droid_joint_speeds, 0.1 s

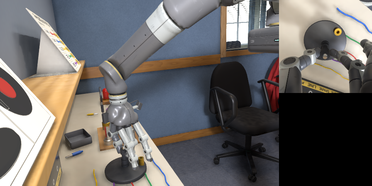R joints -42 88 -60 88 66 70 167, 642 23 83, 0 0 -100, -64 77 0, 20, tips 0 -24 175, 30 94 176, 0 20 177, -30 94 176. Torso joints 934. Base. Camera 587 651 430, -2 -97 -23, -100 4 -8

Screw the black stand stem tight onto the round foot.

[0.02, -0.05, 0.05, 0.01, -0.04, -0.04, -0.28, 0.85, 0.000, -0.024, 0.005, 0.000, 0.000, 0.000, 0.000, 0.015, 0.003, 0.000, 0.000, 0.000, 0.000, 0.000, 0.000, 0.00]
